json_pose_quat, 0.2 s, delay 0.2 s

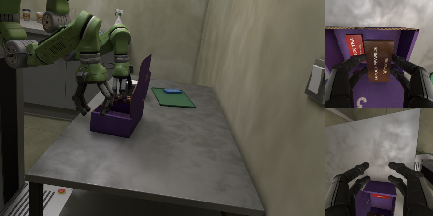R 405 -344 154, 17 -2 -99, -98 8 -17, 43, tips 19 -29 147, 18 30 146, -18 30 147, -18 -30 147. L 446 -34 106, 16 -1 -99, 10 99 0, 52, tips 18 34 146, 18 -34 146, -18 -34 146, -18 35 146. Base. Camera 606 -1194 496, 1 94 -34, 99 4 15
{"right": {"position": [0.405, -0.344, 0.154], "rotation": [0.055, -0.676, 0.731, -0.067], "gripper": 0.043, "thumb": [0.019, -0.029, 0.147], "index": [0.018, 0.030, 0.146], "middle": [-0.018, 0.030, 0.147], "ring": [-0.018, -0.030, 0.147]}, "left": {"position": [0.446, -0.034, 0.106], "rotation": [0.079, 0.051, 0.996, -0.003], "gripper": 0.052, "thumb": [0.018, 0.034, 0.146], "index": [0.018, -0.034, 0.146], "middle": [-0.018, -0.034, 0.146], "ring": [-0.018, 0.035, 0.146]}, "base": [0.000, 0.000, 0.000]}

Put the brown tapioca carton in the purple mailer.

{"right": {"thumb": [0.019, -0.030, 0.147], "middle": [-0.018, 0.029, 0.147], "ring": [-0.018, -0.030, 0.146]}, "left": {"position": [0.447, -0.035, 0.047], "rotation": [0.080, 0.051, 0.996, -0.003], "gripper": 0.038, "thumb": [0.018, 0.025, 0.145], "index": [0.018, -0.019, 0.144], "middle": [-0.018, -0.022, 0.144], "ring": [-0.018, 0.020, 0.144]}}
